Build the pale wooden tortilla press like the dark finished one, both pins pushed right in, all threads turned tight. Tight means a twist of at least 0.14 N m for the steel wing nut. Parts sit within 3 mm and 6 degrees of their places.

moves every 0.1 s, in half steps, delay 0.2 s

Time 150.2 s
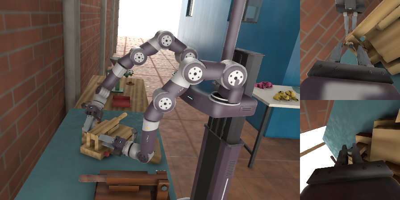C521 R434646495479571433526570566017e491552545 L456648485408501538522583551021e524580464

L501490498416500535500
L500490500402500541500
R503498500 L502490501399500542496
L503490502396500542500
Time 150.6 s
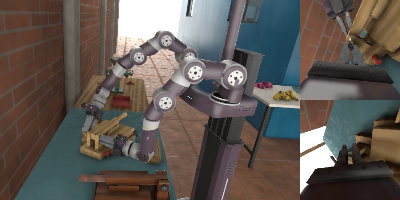C521 R434646496479571433526570566017e491552545 L455646485407500538501600502015e525579464

L502492504396500542500
L504492505399502542500
L504494505399502542500
L504496505399500542500
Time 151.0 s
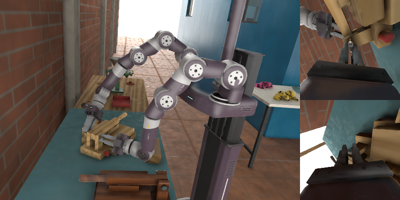C521 R434646496479571433526570566017e491552545 L456644486408500538472567432015e526578464

L505498506397500541500
L502500507396500542500
L502500507399500542500
L504502505399498542500
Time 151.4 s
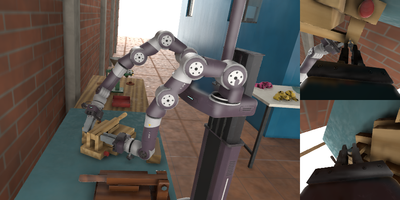C521 R434646496479571433526570566017e491552545 L456644487408500539462489408015e527578465

L504504505397498541500
L503506502397500541500
L502506501396500542500
L502506501399500542500
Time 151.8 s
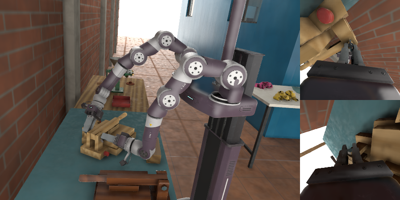C521 R434646496479571433526570566017e491552545 L457645489408500538475425439015e528578467

L501506498399500542500
L500506497398500543500
L500504497398500543500
L501504496399500542500
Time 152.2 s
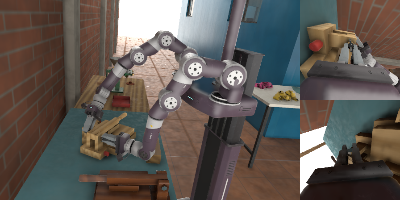C521 R434646496479571433527570566017e491552545 L457646489408500539505401512015e530580467

L499502494398500543500
L499502494398500543500
L499500494406500539500
L500498497442500524500
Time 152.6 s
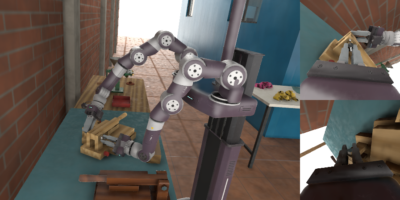C521 R434646495479571433527570566017e491552545 L456648488408500538532444577015e533583466

L501498498478500509500
L502498501496500502500
hold
L502496501503500500535
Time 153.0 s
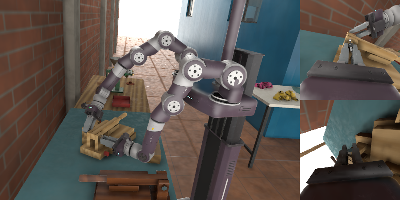C521 R434646496479571433526570566017e491552545 L456648487407500538537480591015e534584466

L502496501504500498500
L503498502515500494500
L505498504550500480500
L505496504586500465500
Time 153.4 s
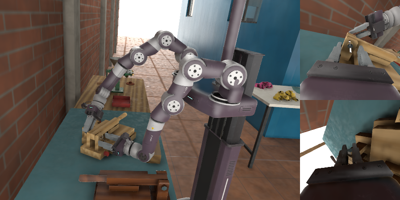C521 R434646495479571433526570566017e491552545 L456648488407500538536474589050e534583466

L505494504601500458500
L505492504604500458500
L503490502604500458500
L503490502602500457500
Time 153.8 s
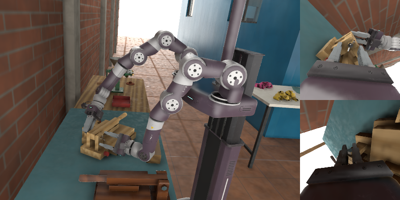C521 R434646495479571433526570566017e491552545 L457647489408500538522420555050e532582467

L502490501604500458500
L501490498604498458500
L501490496604500458500
L501490496604500458500
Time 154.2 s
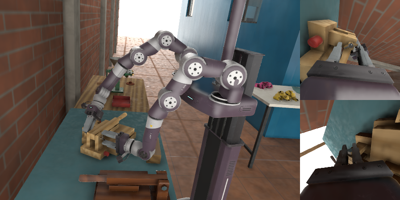C521 R434646496479571433526570566017e491552545 L457645489407500538488405470050e529579467

L499492494602500457500
L499494494604500458500
L500496493604500458500
L499496492605500456500
